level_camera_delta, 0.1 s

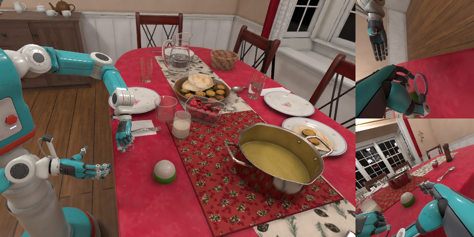R -184 421 392, 60 18 78, 79 0 -61, 63, tips 10 -19 75, 14 80 75, 3 81 77, -8 81 74, -19 78 60. L -129 495 507, 42 90 -13, 29 0 96, 20, tips 10 -10 72, 10 -50 72, 4 -29 44, -7 -27 39, -14 -26 36. Camera 1298, 4 58 81, 100 -7 0

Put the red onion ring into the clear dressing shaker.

R500500500t500500500i500501500m500500500r500501500l500500500 L522486517500482500485t500497499i500503499m500500500r500500500l500500499
